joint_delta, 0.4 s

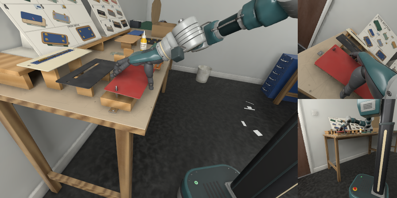R joints 24 55 -41 131 10 -90 71, 485 -225 842, 20 -11 -97, 92 -33 22, 96, tips 4 -14 121, 23 123 116, 4 114 119, -14 113 117, -28 115 94. Torso joints 632. Base. Camera 533 197 1075, -20 -80 -57, -98 19 8

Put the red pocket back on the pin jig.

R471498479498418527525500t499509503i500500500m500495501r501495502l500500500 B500500500
